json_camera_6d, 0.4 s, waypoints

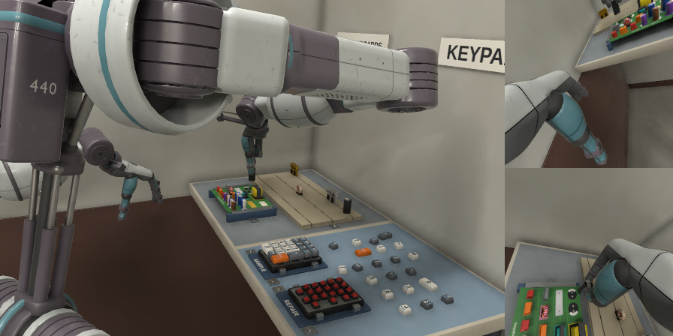R -1 -4 1367, -2 94 35, 15 -34 93, 6, tips 21 40 153, 24 75 155, 9 56 79. L -341 117 1334, 0 93 37, -57 30 -76, 119, tips 21 14 152, 30 -130 154, 6 -130 154. Base. Camera 528, 2 -95 -32
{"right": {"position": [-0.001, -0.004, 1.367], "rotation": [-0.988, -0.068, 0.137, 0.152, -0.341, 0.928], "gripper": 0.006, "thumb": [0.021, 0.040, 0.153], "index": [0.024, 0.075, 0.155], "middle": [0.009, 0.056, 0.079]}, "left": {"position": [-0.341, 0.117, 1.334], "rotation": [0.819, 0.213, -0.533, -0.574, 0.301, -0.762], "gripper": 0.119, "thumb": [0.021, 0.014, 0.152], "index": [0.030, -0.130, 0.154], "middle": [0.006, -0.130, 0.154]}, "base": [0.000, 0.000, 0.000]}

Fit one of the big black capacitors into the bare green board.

{"right": {"position": [-0.014, 0.012, 1.367], "rotation": [-0.988, -0.068, 0.135, 0.150, -0.336, 0.930], "gripper": 0.000, "thumb": [0.022, 0.049, 0.151], "index": [0.025, 0.065, 0.152], "middle": [0.009, 0.056, 0.079]}, "left": {"position": [-0.341, 0.117, 1.334], "rotation": [0.819, 0.213, -0.533, -0.574, 0.301, -0.762], "gripper": 0.119, "thumb": [0.021, 0.013, 0.152], "index": [0.030, -0.130, 0.154], "middle": [0.006, -0.130, 0.154]}, "base": [0.000, 0.000, 0.000]}
